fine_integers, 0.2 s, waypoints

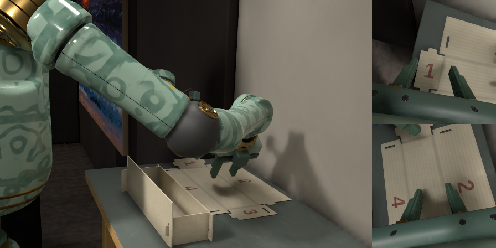R 545 -161 897, 15 54 -83, 96 -27 0, 43. L 575 2 902, 43 -16 -89, -26 -96 5, 60. Base. Camera -200 -958 1275, 60 77 -23, 79 -61 3
54472,-16145,89674,-21538,-16291,-6608,4258,57467,170,90212,29300,-3780,6976,5980,0,0,0

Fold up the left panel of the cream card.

52225,-16912,89017,-21484,-16353,-6711,3034,58179,734,89454,29062,-3651,6882,5980,9,0,0
